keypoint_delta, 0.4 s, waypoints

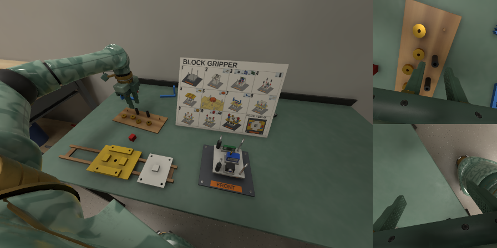R 438 247 -9, 0 100 1, -52 1 -85, 110. L -257 369 499, 0 100 0, 29 0 96, 35. Base. Head 29 46. Camera 445, 0 72 70, 100 0 0

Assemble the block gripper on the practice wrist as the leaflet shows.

R500500500 L501537500498499501498499501 B500500500 E500500
